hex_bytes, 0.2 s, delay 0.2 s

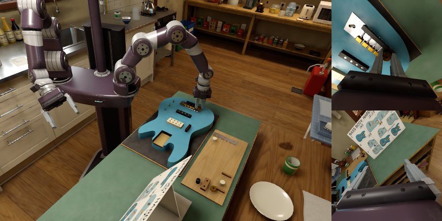R -376 594 678, 61 49 -62, -79 37 -49, 94. L 245 749 1018, -1 100 -1, 100 1 4, 24. Base. Camera 1684, 4 61 79, 100 -6 0

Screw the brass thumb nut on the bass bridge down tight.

8008008008008008000008008008007F87F92CB961800800800
